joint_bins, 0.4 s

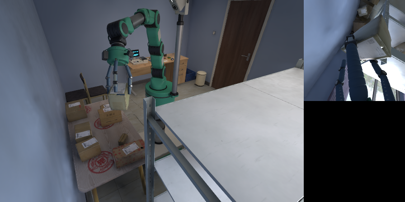R joints -42 22 -1 76 16 49 63, 670 663 849, 28 53 -80, -37 -71 -60, 97. Torso joints 278. Camera 843 1280 1190, -42 -73 -53, -87 50 0

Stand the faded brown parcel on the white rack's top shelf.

109 129 120 111 110 148 157 189 128
